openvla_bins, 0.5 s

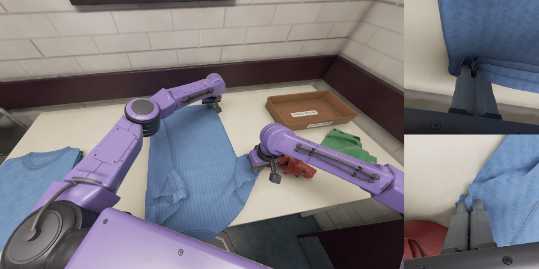R 212 140 576, 0 62 79, -98 14 -11, 7. L 37 -171 817, -8 19 98, -98 14 -11, 5. Base. Head 17 52. Camera 554, 0 -62 -78

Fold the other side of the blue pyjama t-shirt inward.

110 111 100 123 109 143 12 118 117 112 130 131 126 15 128 128 128 128 128
